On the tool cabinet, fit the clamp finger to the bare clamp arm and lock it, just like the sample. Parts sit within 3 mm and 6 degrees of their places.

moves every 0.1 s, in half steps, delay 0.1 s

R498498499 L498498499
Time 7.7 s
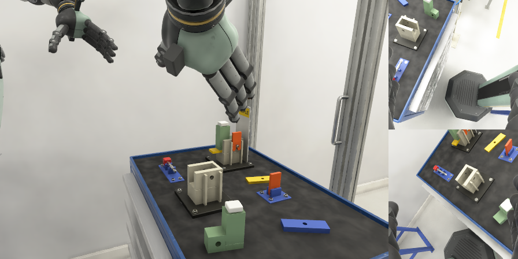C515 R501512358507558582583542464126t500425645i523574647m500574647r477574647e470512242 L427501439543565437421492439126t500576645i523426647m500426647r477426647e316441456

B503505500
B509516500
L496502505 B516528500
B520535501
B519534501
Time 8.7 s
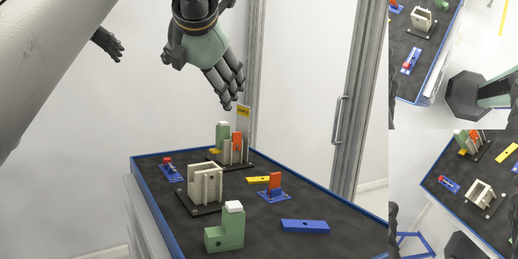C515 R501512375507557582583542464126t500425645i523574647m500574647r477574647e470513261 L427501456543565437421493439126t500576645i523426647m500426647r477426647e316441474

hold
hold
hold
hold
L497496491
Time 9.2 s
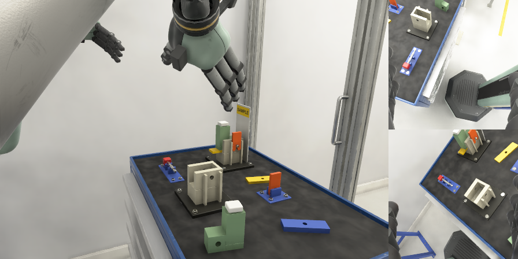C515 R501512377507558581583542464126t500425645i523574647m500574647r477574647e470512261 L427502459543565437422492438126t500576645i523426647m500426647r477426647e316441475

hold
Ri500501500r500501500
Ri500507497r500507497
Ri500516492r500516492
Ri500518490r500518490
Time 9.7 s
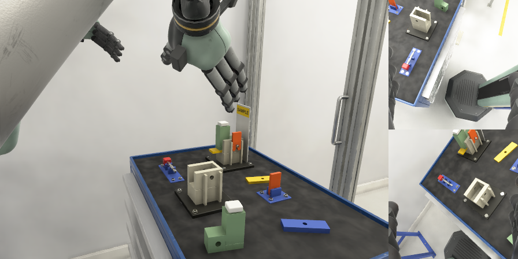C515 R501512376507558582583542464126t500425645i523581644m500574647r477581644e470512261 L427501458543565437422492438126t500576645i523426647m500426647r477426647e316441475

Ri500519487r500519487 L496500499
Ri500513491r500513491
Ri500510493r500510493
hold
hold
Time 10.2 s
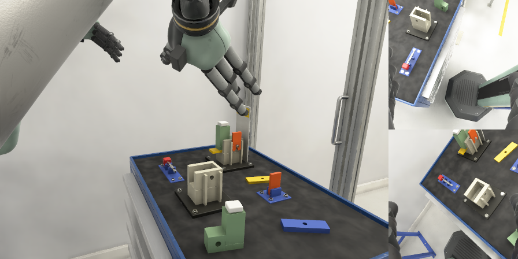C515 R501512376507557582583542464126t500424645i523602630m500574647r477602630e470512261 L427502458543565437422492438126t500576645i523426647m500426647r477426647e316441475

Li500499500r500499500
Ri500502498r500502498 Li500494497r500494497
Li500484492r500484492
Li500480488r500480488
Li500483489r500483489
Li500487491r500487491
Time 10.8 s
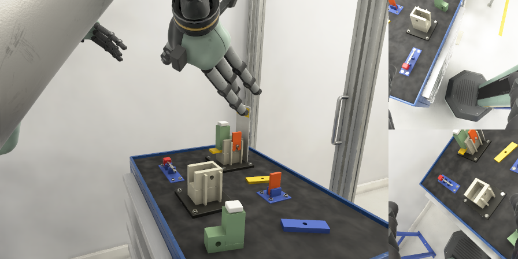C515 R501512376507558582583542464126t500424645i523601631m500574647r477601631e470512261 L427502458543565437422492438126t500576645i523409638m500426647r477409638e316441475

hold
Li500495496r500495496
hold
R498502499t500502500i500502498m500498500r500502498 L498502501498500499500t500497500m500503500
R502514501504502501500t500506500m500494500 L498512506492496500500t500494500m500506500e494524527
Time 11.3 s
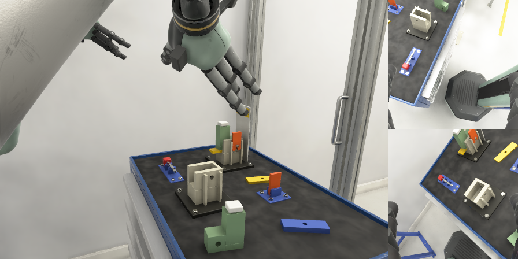C515 R501512376507557582583542464126t500425645i523601631m500573647r477601631e470512261 L427502458543564437422492438126t500575645i523399631m500427647r477399631e316441475

R508530502510506503500t500509500m500491500 L500526513483492501500t500491500m500509500e490540545
R512548508513510504500t500510500m500490500 L503538518475488501500t500490500m500509500e498542549
R519564514517514505500t500510500m500490500 L506550521468486503500t500490500m500510500e507540554
R527578523521516506500t500508499m500490499 L512564522460482507500t500492500m500510500e523538561
R531584535520520508500t500507499m500490499 L518570522453480511500t500494500m500511500e532548573
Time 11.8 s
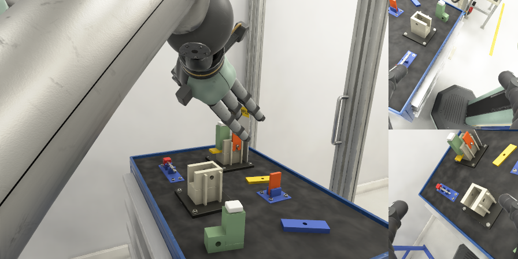C515 R507527380512546588578551463101t500439645i523600631m500557647r477600631e463532263 L429514462550548428430473434101t500561646i523399631m500442647r477399631e317452490

R535582548519522514500t500506500m500490500 L524572518449480518500t500494500m500511500
R538572562514520515500t500507500m500489500 L529570515451480523500t500494499m500511500
R541560573507520517500t500508500m500489495e538522534 L534566510454482528500t500493499m500511500
R539548579502520520500t500508500m500488490e562520550 L537560503457484531500t500492499m500511500
R536532574497518522500t500509499m500489486e573518564 L536548498465486531500t500492500m500512500
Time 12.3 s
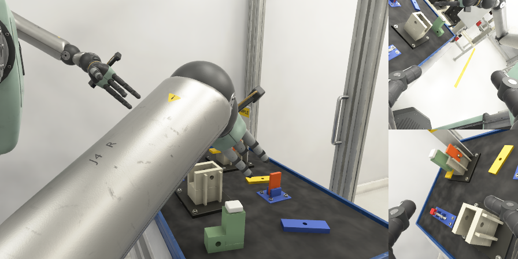C515 R518546398522540589561566456073t500448645i523600631m500539642r477600631e468542271 L438532466555524420452431446075t500552645i523399631m500459647r477399631e326475510

R533524569493516523500t500509496m500490489e575528583 L535542494469488534500t500491500m500512500
R528516565487514523500t500509493m500497494e580520595 L536536492472488536500t500491500m500512500
R527512563479512527500t500509490m500497498e589502606 L536532490476490539500t500491500m500505500
R527510556474512530500t500509488 L535530490479490542500t500491500m500504500
R528516552467514534500t500509490 L537530488479488548500t500490500
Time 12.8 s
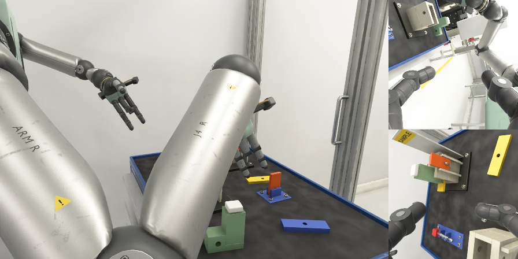C515 R526552416521557579537570439049t500463635i523600631m500530631r477600631e489545297 L448543464556523420486408464050t500540645i523399631m500472647r477399631e331501516

R526522545462516536500t500506499i500501499m500493498r500501499 L540528485481486555500t500489500e540618506
R523528534459518533500t500497502i500502498m500499500r500502498e575416604 L538524486487484557500t500498500m500505499
R520534523458518529500t500499499m500501500e565384574 L533520487491484556500t500492498i500501500m500515496r500501500
R520540517457520525500t500501497e553376573 L529520486493482558500t500497500i500498498m500500499r500498498
R521550521454524520500t500503499i500501499m500494498r500501499e539380598 L527520485496480561500t500498500m500498501
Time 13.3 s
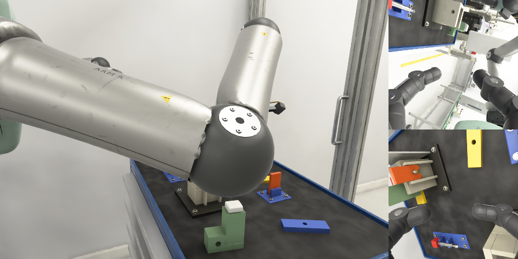C515 R533561425510587549505548413043t500467630i523600632m500528630r477600632e508521323 L459550461551540424540411480031t500530644i523401633m500481645r477401633e344524518

R525556528452526515500t500499499i500503497m500501500r500503497e524386627 L526522491501478567500t500498501m500493502e599524511
R527556535451522510500t500499500m500501500e503400654 L526524497504474570500t500498500m500496501e612510511
R526548533455516509500t500501499m500504501e482420664 L520524502506472571500i500496497r500496497e610490510
R522536523461512511500i500503498r500503498e461440662 L515526505509470567500e601460512
R517522513472508510500e454462639 L514530508512466564500i500498498r500498498e591442511
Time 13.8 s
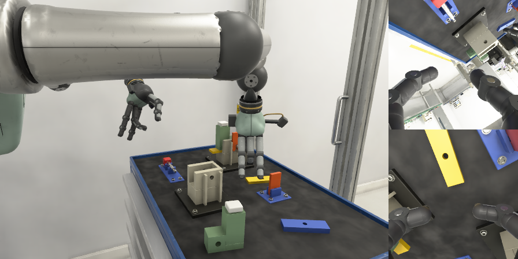C515 R540576433503600507484508402043t500468629i523600632m500529630r477600632e507497361 L465558461532569435589454495036t500528645i523398630m500474647r477398630e371524521

R511512505484504505500i500503497r500503497e461486595 L513534512514462563500e587442503
R504506499493500502500e476500551 L517540513514460557500e580448497
R501502496 L524546516513460546500e571450494
L527550514515462534500e555462492
L527544508515470519500e545476491
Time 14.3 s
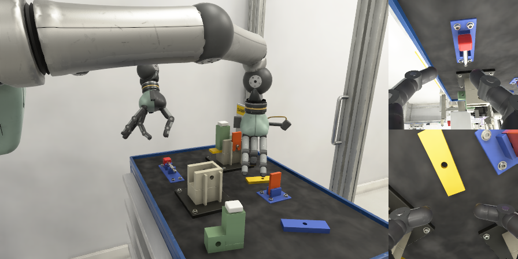C515 R542577434500600500483500402042t500469629i523603629m500529630r477603629e502495374 L471572466514588454596500530036t500528645i523397629m500474647r477397629e389510521

L521534500512480508500e534488492
L512524495510488503500e521492494
L504512493506494500500e509494497
L502504494502498499500
hold
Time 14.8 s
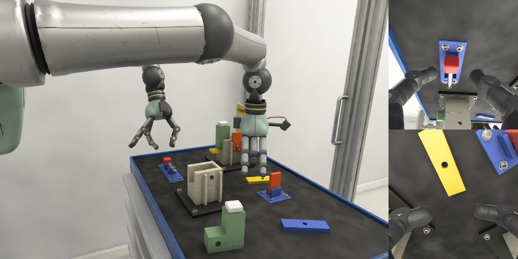C515 R541577434500600500483500402042t500469629i523603629m500529630r477603629e502495374 L474577466515591461593500537036t500528645i523397629m500474647r477397629e394508520

hold
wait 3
R494498494 L497496497
R494498492
L497496495
hold
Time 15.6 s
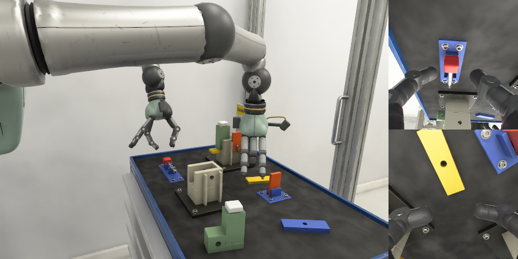C515 R541577434500600500483500402042t500469629i523603629m500529630r477603629e502495373 L474577466516591461593500537036t500528645i523397629m500474647r477397629e393508520

R497498497 L499498498
hold
R497504497
R499514496502500501500
R500530494504502501500e500508500
R500542494e499510502
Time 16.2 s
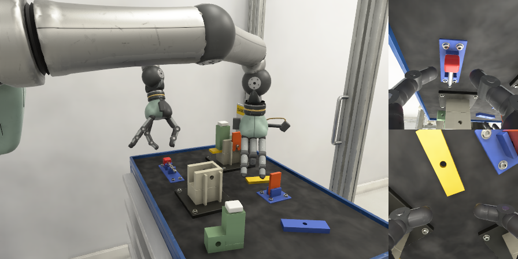C515 R541580434500600500482500402042t500469629i523603629m500529630r477603629e503496372 L474577466516591461593500537036t500528645i523397629m500474647r477397629e393508520

R497546495e498514508
R497542497e497516511
R497532497e497512511
R497522497e498510512
R499514498e496510507
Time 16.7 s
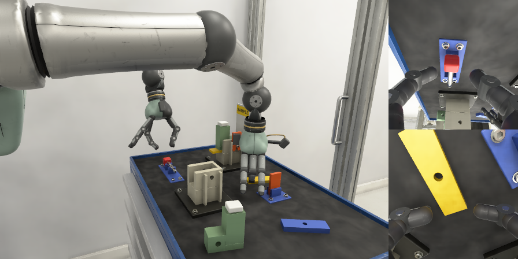C515 R541591433500600501482501402042t500469629i523603629m500529630r477603629e503498373 L474577466516591461593500537036t500528645i523397629m500474647r477397629e393508520

R497512495e498510508 Le505500497
hold
R499500496
hold
hold
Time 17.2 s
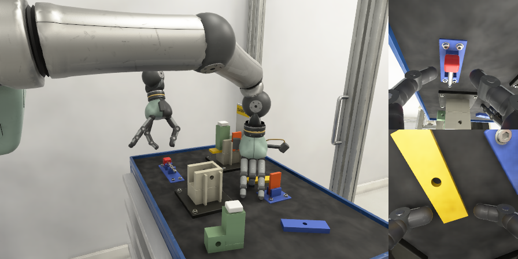C515 R542593433500600501482501402042t500469629i523603629m500529630r477603629e502499373 L474577466516591461593500537036t500528645i523397629m500474647r477397629e393508520

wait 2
Rt500504500m500497501
Rt500506500m500496501
Rm500495500
Rt500504500m500495500
Rt500503500m500495500
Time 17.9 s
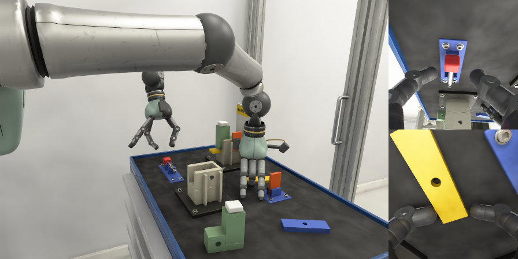C515 R542593433500600501482501402033t500474629i523603629m500524630r477603629e502499373 L474577466516591461593500537036t500528645i523397629m500474647r477397629e393508520

Rm500495500
Rt500503500m500495500
Rt500499499m500498499
Rt500502498i500496504m500494497r500496504
Rt500505497i500494505m500490495r500494505
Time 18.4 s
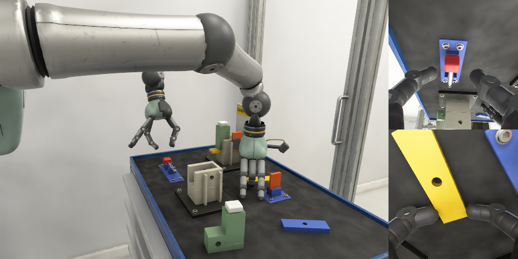C515 R541593433500600501482501402028t500475629i523602629m500521630r477602630e503499373 L474577466516591461593500537036t500528645i523397629m500474647r477397629e393508520

R497494497t500507497i500494505m500490495r500494505
R496482499t500508497i500494505m500489496r500494505
R497464497t500508497i500494505r500494505
R495440494502498501500t500508497i500494505r500494505
R485420487504496499500t500509497i500493505m500489496r500493505e506440473
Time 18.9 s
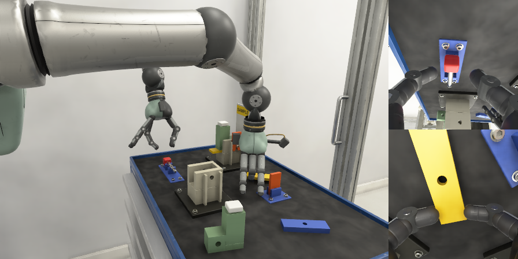C515 R541586433499600502482501402025t500476629i523594636m500519630r477594637e503494371 L474577466516591461593500537036t500528645i523397629m500474647r477397629e393508520

R468404476504494499500e508414454
R450404464504490499500e508418438
R434418457504484499500i500497502m500488494r500498501e508436425
R421434449506480500500e502438417
R415452443506480500500i500497501r500497501e499448414
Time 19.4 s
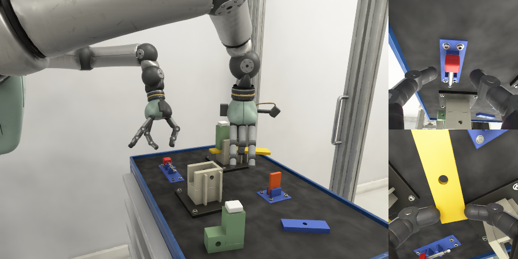C515 R527563424501600506494506400024t500477629i523588641m500519630r477588641e505473351 L474577466516591461593500537036t500528645i523397629m500474647r477397629e393508520

R410470439506478500500t500508496i500499500r500496502
R407482440508478500500i500498501r500495502
R405494440508478500500i500495502r500495503
R411506442506478500500r500495502
R419516450504480499500
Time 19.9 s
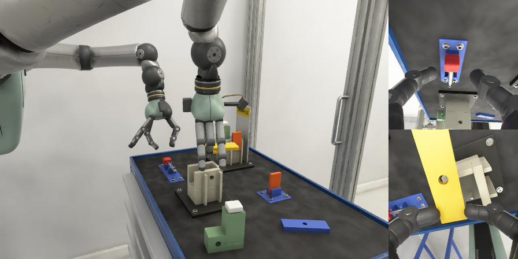C515 R502560408501599513515513402024t500477629i523581643m500519630r477581644e506470328 L474577465516591461593500537036t500528645i523397629m500474647r477397629e393508520

R434522461504484499500i500496502r500497501e500510466
R456524472504490499500e500510479
R476520484502494501500
R490516493
hold
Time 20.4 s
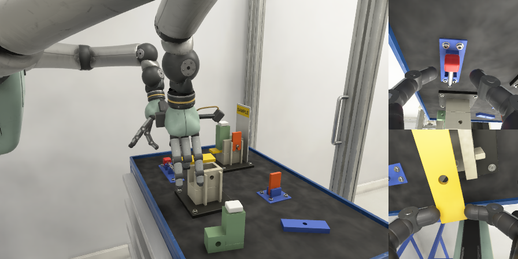C515 R492566402500599516524515404024t500477629i523578645m500519630r477578645e506472322 L474577465516591461593500537036t500528645i523397629m500474647r477397629e393508520

R498500499
hold
hold
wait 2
R500498500
hold
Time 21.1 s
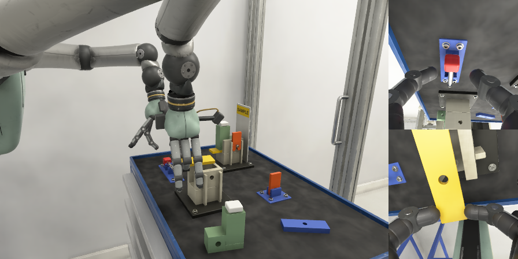C515 R492566402500599516523515404024t500477629i523577645m500519630r477578645e506472322 L474577465516591461593500537036t500528645i523397629m500474647r477397629e393508520

hold
R498498499
hold
R498500499
R499504498501502496500
R501508498500502494500
R499512498500502494500
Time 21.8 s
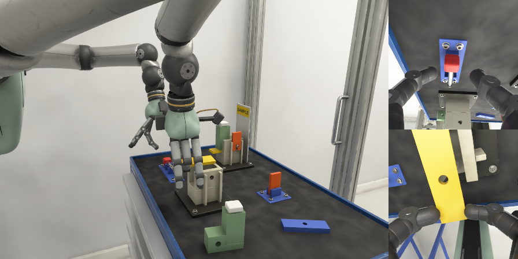C515 R493567402502599516523515404024t500477629i523577645m500519630r477578645e506472323 L474577465516591461593500537036t500528645i523397629m500474647r477397629e393508520

R499512498500502494500
R499510498499502496500
R501508498
R500508494
R501506490
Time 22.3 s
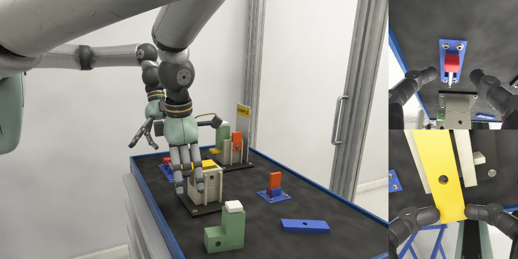C515 R493571402505599515522514403024t500477629i523577645m500519630r477578645e507474325 L474577466516591461593500537036t500528645i523397629m500474647r477397629e393508520

R500510492497500497500
R499516498489500495500
R498526501485500493500
R497532503483500493500
R498530501489500495500
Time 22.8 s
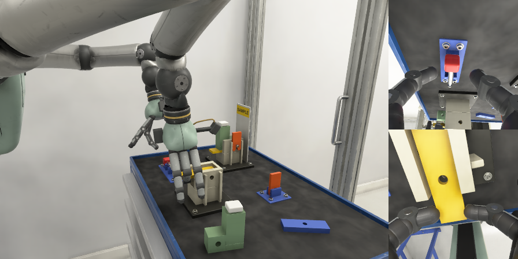C515 R493576402510599506523503403024t500477629i523577645m500519630r477578645e508475335 L474577466516591461593500537036t500528645i523397629m500474647r477397629e394508520

R498526499492500498500
R497520497
R497512497
R499506498
hold
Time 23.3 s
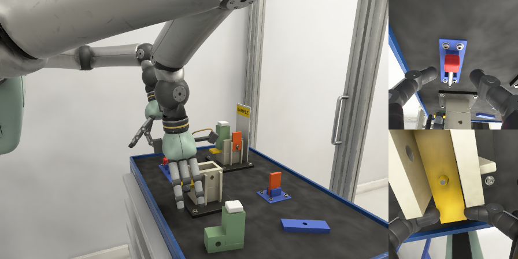C515 R493581402511599502523500403024t500477629i523577645m500519630r477578645e508477339 L474577465516591461593500537036t500528645i523397629m500474647r477397629e393508520

hold
Rt500507497m500490496 L500508492
R499498498t500503499m500496499 L502518486499500502500e512500495
Rt500499500m500499500 L507530477e517502493
Rm500501500 L509538469500498500500e526508491
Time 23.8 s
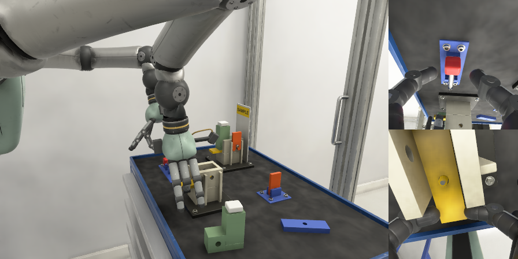C515 R493581402511599502523500403025t500476629i523577645m500519631r477578645e508477339 L475581463515591460593501537036t500528645i523397629m500474647r477397629e396508519

Rt500499500 L507536471
R498496499t500499500m500501500 L507526477
R496488499t500497500m500502499 L505518485
R497476497t500493500i500507496m500507499r500507497e495480496 L501512490500500500500
R500450494t500493500i500514492m500509500r500514492
